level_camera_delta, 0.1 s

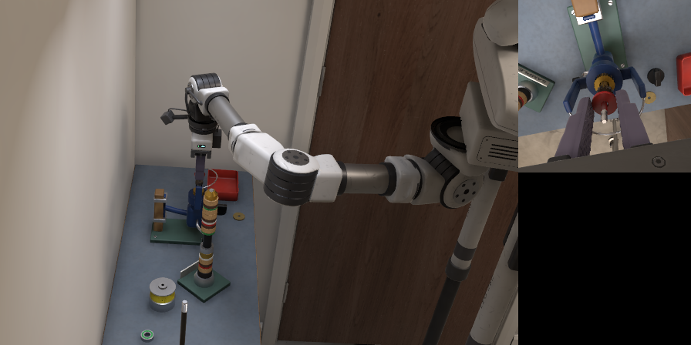R -40 993 1435, 0 100 0, -3 0 100, 25. Camera 1189, 6 56 82, 99 -10 0

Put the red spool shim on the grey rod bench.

R500468501500500500476
